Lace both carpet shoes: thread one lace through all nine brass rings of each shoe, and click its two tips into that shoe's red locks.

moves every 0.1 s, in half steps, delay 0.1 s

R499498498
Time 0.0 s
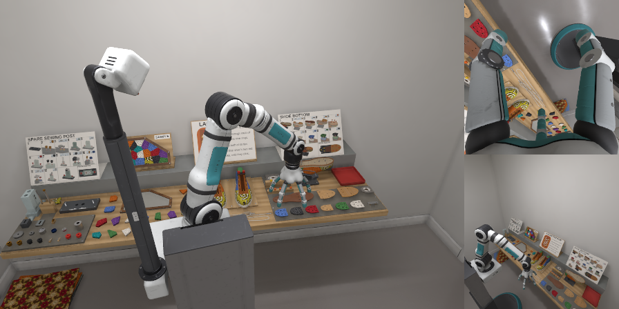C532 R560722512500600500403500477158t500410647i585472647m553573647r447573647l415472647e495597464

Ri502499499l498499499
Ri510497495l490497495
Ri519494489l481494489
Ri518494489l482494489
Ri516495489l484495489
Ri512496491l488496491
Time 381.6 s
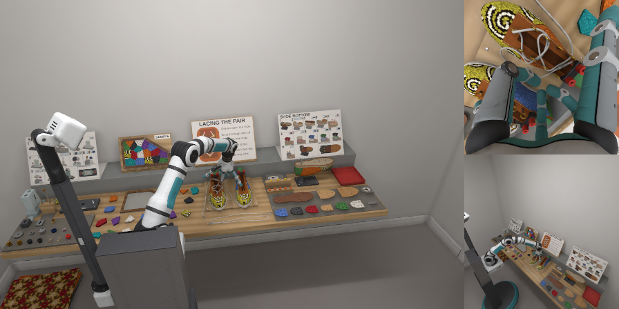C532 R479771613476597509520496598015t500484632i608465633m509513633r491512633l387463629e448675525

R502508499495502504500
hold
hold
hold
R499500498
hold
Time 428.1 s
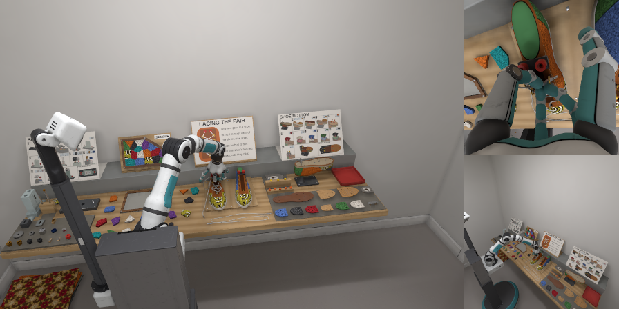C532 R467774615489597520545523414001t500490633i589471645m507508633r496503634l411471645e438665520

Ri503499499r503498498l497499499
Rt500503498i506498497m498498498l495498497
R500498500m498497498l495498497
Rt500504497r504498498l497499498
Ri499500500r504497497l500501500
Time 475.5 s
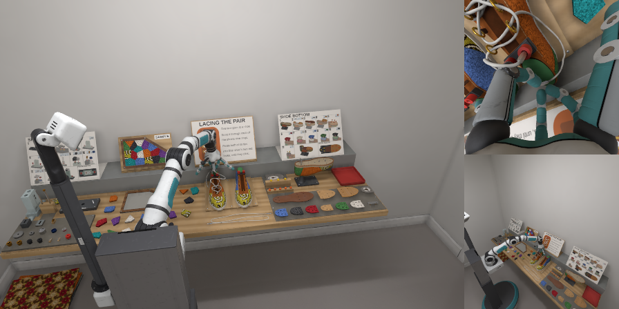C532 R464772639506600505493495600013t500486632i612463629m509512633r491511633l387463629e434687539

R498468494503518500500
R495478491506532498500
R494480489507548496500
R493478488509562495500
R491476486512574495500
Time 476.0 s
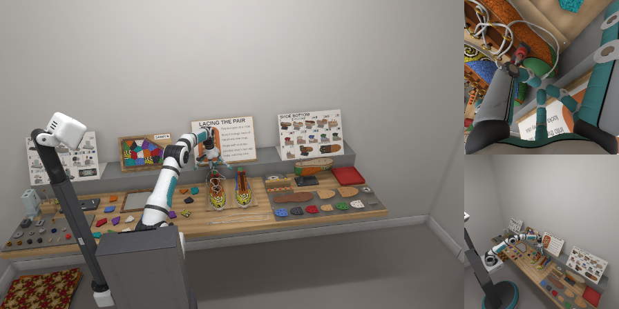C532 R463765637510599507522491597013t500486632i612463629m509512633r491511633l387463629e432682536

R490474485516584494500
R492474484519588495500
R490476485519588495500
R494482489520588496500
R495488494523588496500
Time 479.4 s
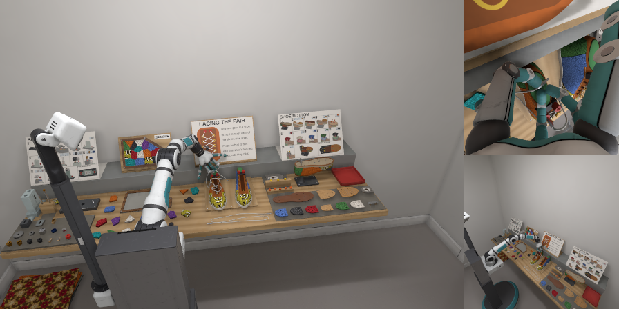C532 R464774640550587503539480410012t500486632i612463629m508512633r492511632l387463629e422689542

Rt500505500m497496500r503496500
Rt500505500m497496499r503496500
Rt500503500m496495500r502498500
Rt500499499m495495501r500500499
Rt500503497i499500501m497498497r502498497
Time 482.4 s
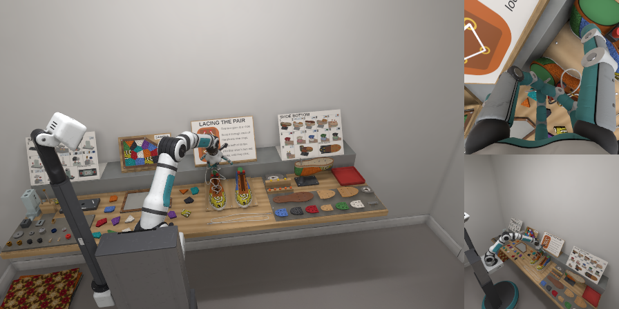C532 R467761633498590543475541413000t500492633i592470644m505503630r494508634l403468641e435662519

R507496481523528559500t500515485m492492491r510486486
R507496481521524560500t500516484i499500500m491491490r511486485l503501501
R506496482516518554500
R506498485512514542500t500517483i498501501r511485484l502501501
R503502485507508530500m491490489l502501501
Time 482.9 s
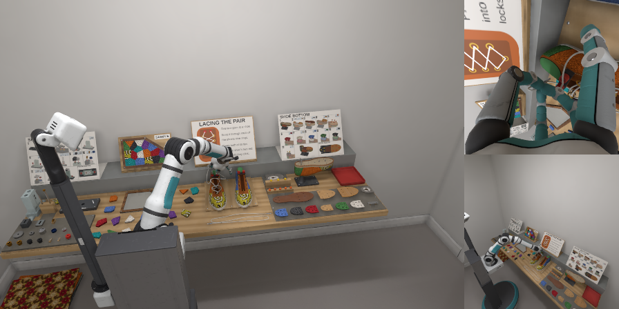C532 R468760628469571564435533431000t500492633i591470644m505503630r494508634l408470644e443662514

R500506482504504520500t500515486i498501501m492492492r510487487l503501502
R501512479t500512489m493494494r509489489
R500512482
R500506490l501500500
hold
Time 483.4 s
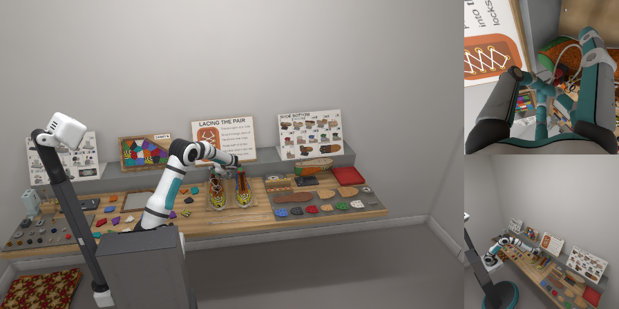C532 R469762624461563568427524436000t500492633i589471645m505503630r494508634l411471646e447663513

hold
hold
hold
R499504498501498504500
R499508498501496507500
R499510498
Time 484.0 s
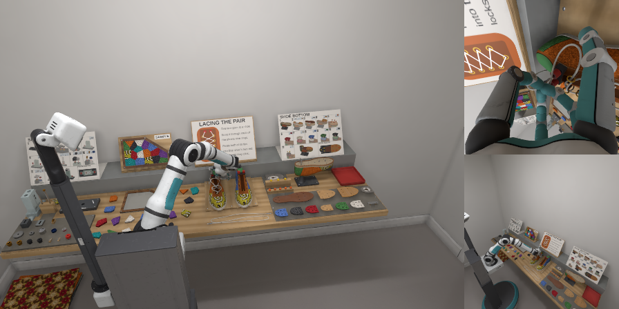C532 R469763624459562567428523435000t500492633i589471645m505503630r494508634l411471645e447664514

R499508498
R499508498501500502500
R499506498
R499504498t500513488m493493493r509488488
Rt500515486m492492492r510487487
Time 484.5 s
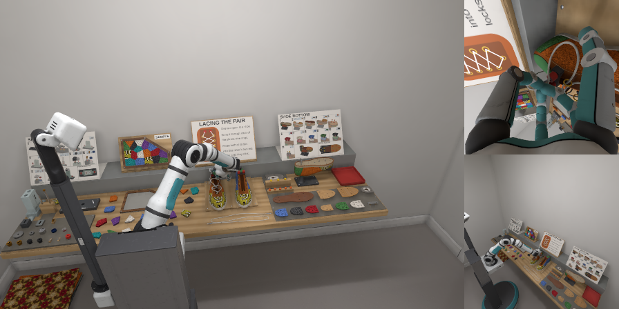C532 R469765624458561567428522434000t500492633i589471645m505503630r494508634l411471645e449666515

Rt500516484m491491490r511486485
Rt500517483m491490489r512485484
hold
R500504497
R500508497
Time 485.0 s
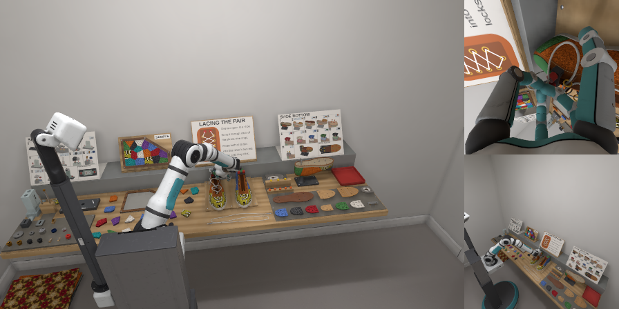C532 R469765625458561567428522434000t500492633i589471645m505503630r494508634l411471645e449666515

R497510497
R497512497
R497514497
R500516497
R499518496
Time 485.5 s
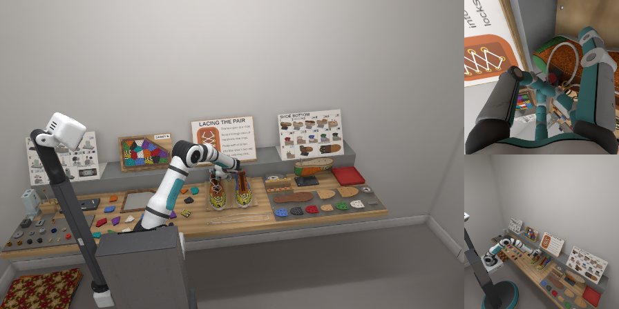C532 R469767625458560567428523435000t500492633i589471645m505503630r494508634l411471645e449666516

R499516498
hold
R497514497
hold
hold
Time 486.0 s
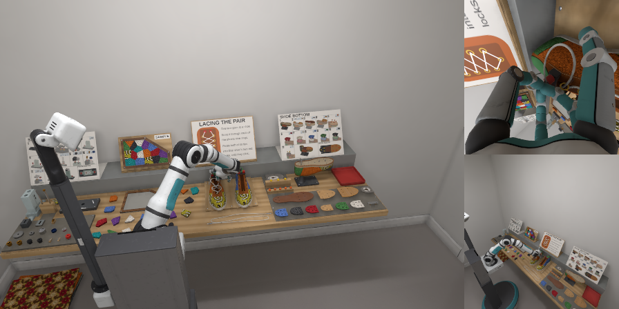C532 R469767625458560568428523435000t500492633i589471645m504503629r493508634l411471645e450667516

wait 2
R497508497
R497504497
R497502497
R497500497t500517484r512486485l499500500
Rt500511488i506498497m494495494r508490489l493498497
Rt500501495i513496492m500503500r502498495l485495491
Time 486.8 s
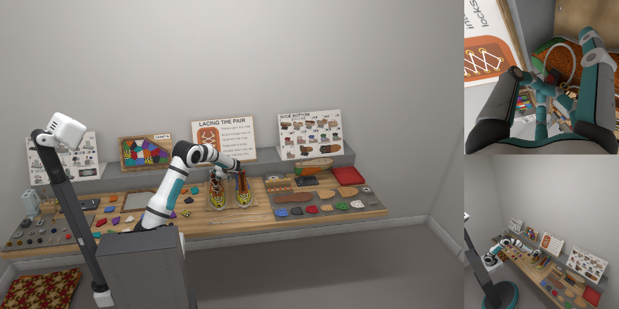C532 R469767625458561567428522435000t500492633i589471645m505503630r493508634l411471645e450667516

Rt500493499i517494489m504509503r498505499l484494490
Rt500492500i517494488m505511504r497506500l486495490
Rt500492502i512496491l489496491
Rt500497501i507498494m502504501
hold
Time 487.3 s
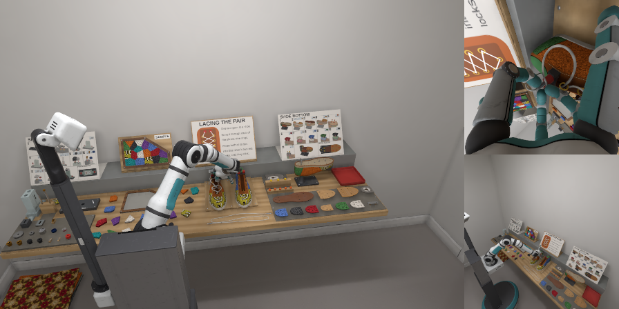C532 R469768624458561567428522434015t500484632i610464632m509512632r491512633l392464633e449667516

R500496497
R504490492l499500499
R508482485
R510470481
R509462482
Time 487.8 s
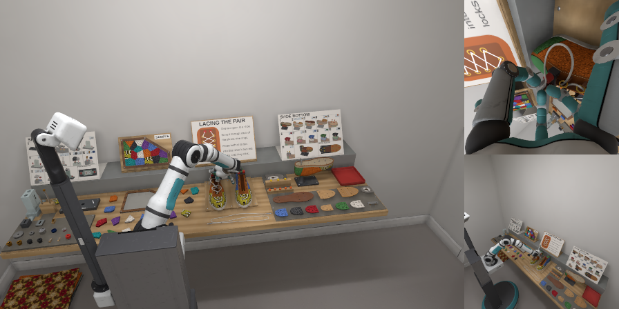C532 R470765623458561567428522434017t500484633i613464629m509513632r490513633l388463629e449665514

R507464484
R505470488
R502482493
hold
hold
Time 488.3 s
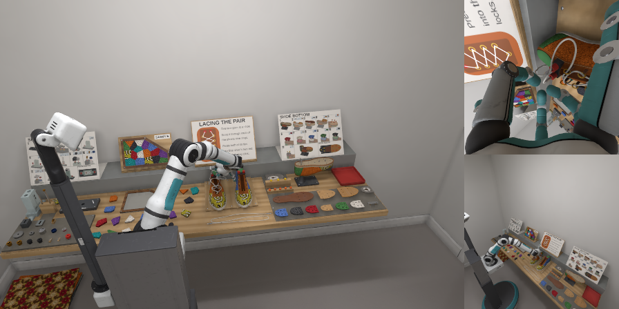C532 R471758620458561567428522434017t500484633i613464629m509513632r490513633l387463629e448662511

hold
hold
hold
R501484494r501499500
R505470491t500503498i498500502m499498499r502497498l502501502
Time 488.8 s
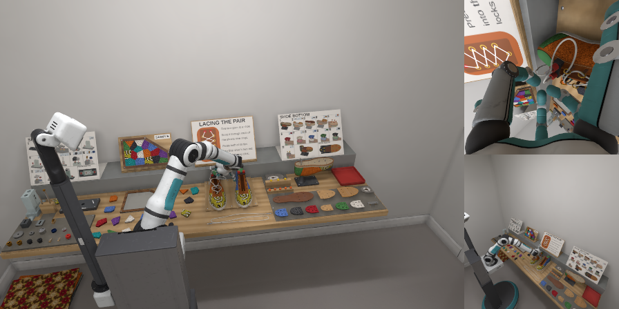C532 R472757620458561567428522434017t500484633i613464629m509513632r490513633l387463629e448661510

R507456484t500501500i501500500m499499500r501499500l499500500
R511448478499498496500t500502499i500500501m499498499r501498499l501500500
R514450467497496490500t500504498i496501503m498497498r502497498l503501503
R521462457492494484500t500500501i499500500m500500501r500500501l499500499
R528478440488488473500i502499498r499501501
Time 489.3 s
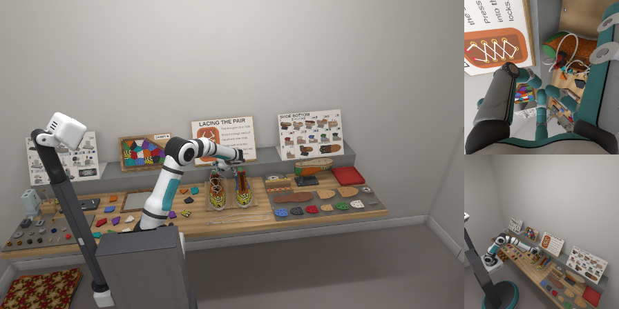C532 R475747614460564565430525433010t500488631i610464632m508511631r492510631l391464632e446657505

R534492428483482464500l497499497
R539502416478478458500l497499497
R543506407476472455500
R545512403473468455500
R544516406470464457500
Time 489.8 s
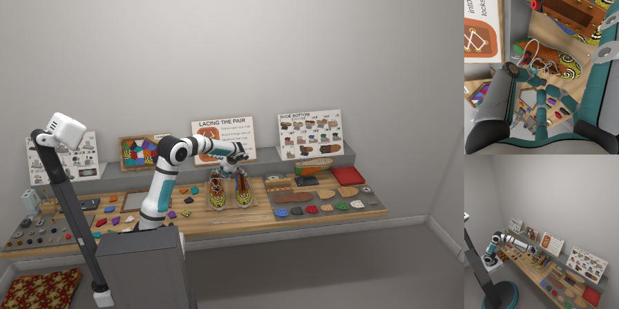C532 R487748590478587543459532414013t500486633i613463629m509512633r491512633l388464630e440649494

R543522410468462461500
R539524416469464466500
R534524428471468472500
R527520441477472478500
R520514458482478484500
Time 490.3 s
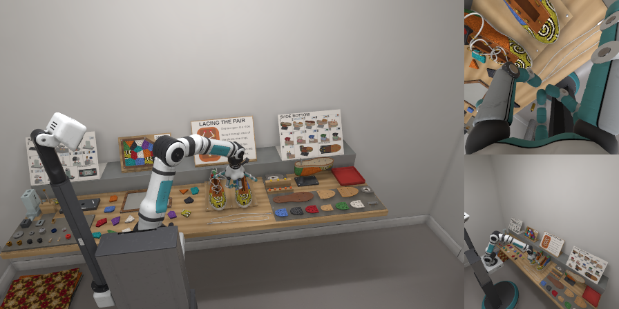C532 R497754569495599515495515401013t500486633i613463629m509512633r491512633l388464630e438648491

R513508471487486490500
R506504485492492496500
hold
R500498497499500498500
hold
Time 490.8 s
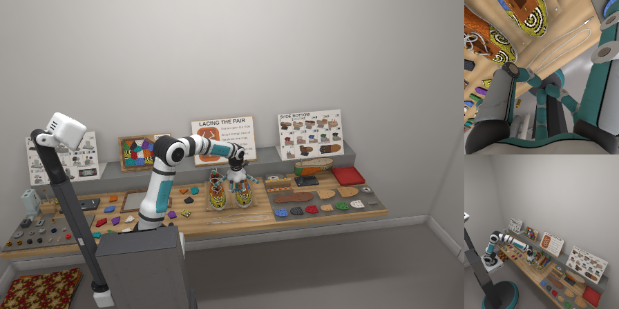C532 R499755565499600508503508400013t500486633i613463629m509512633r491512633l388464630e439648492

hold
B500499500
B500492500
R499500498 B501478500
B501463500
